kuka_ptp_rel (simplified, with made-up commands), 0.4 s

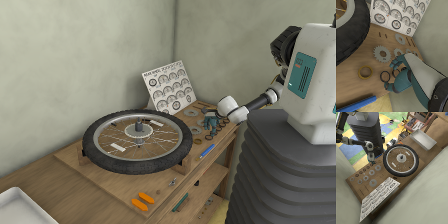R joints -48 39 120 -11 -78 112, 156 -454 841, 0 -1 -100, 17 -99 1, 51, tips 15 14 124, 23 80 125, 6 80 125, -10 40 66, -21 39 60. Torso joints 444. Base. Camera 484 584 1477, -9 -89 -45, -100 8 4

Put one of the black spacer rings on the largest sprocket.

PTP_REL {A1 3.74, A2 -5.75, A3 -5.28, A4 -3.10, A5 3.20, A6 -4.12}
GRIP(50.8)
